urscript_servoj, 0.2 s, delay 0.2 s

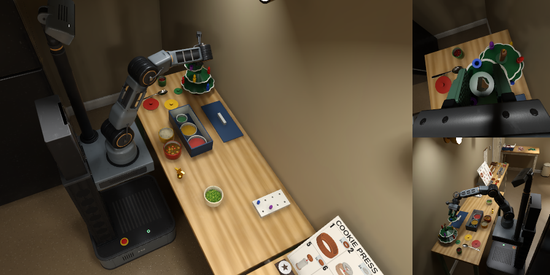R joints -14 25 82 -130 -64 -88, 559 259 303, 8 73 -68, 99 -12 -1, 37. Torso joints 484. Base. Camera -54 -964 1397, 31 52 -79, 89 -45 6
servoj([-0.2482, 0.4435, 1.4228, -2.2734, -1.1112, -1.5342])
rq_move(155)
set_torso([0.484])
set_base([0.000, 0.000, 0.0000])

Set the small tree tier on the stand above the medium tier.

servoj([-0.2816, 0.4848, 1.3518, -2.3043, -1.1788, -1.5498])
rq_move(181)
